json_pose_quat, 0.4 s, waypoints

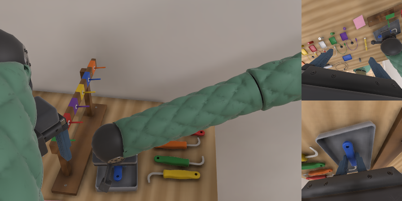R 884 207 27, 28 -31 -91, 74 67 0, 24. L 788 463 334, 0 0 -100, 0 -100 0, 110. Camera 465 563 744, 48 -58 -66, -76 -65 1
{"right": {"position": [0.884, 0.207, 0.027], "rotation": [0.197, 0.395, 0.893, -0.087], "gripper": 0.024}, "left": {"position": [0.788, 0.463, 0.334], "rotation": [0.001, 1.000, 0.000, -0.001], "gripper": 0.110}}

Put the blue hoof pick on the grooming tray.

{"right": {"position": [0.884, 0.206, 0.022], "rotation": [0.197, 0.394, 0.894, -0.086], "gripper": 0.000}, "left": {"rotation": [0.001, 1.000, -0.001, -0.002]}}
